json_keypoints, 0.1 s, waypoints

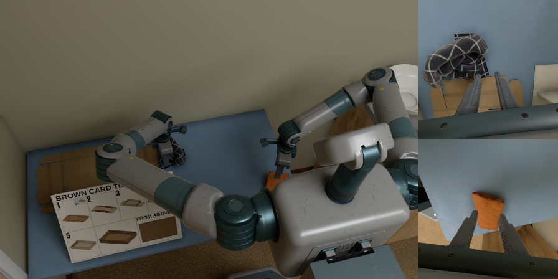R 453 -90 113, 0 0 -100, 93 -36 0, 46. L 624 344 74, 0 0 -100, -100 -9 0, 30. Base. Camera -306 437 1550, 55 -17 -82, -24 -97 4
{"right": {"points": [452.8, -90.4, 233.5, 421.8, -78.4, 113.5, 483.7, -102.6, 113.5]}, "left": {"points": [624.0, 344.4, 193.9, 598.5, 341.7, 74.0, 648.5, 346.5, 73.8]}, "base": [0.0, 0.0, 0.000]}

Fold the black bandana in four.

{"right": {"points": [452.8, -90.7, 233.4, 421.8, -78.6, 113.4, 483.7, -102.8, 113.4]}, "left": {"points": [626.3, 345.0, 175.5, 601.6, 342.5, 55.4, 651.5, 347.6, 55.6]}, "base": [0.1, -0.4, 0.000]}
